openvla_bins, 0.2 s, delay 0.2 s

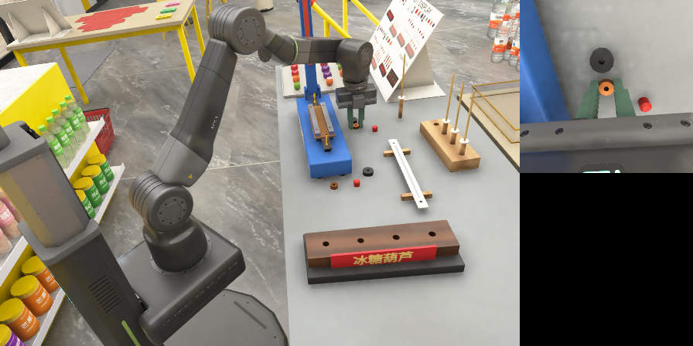R 295 -150 1206, 15 78 60, 99 -13 -7, 19. Base. Camera 664, -15 -79 -60

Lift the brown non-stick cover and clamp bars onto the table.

128 128 128 128 128 128 165 128 128 128
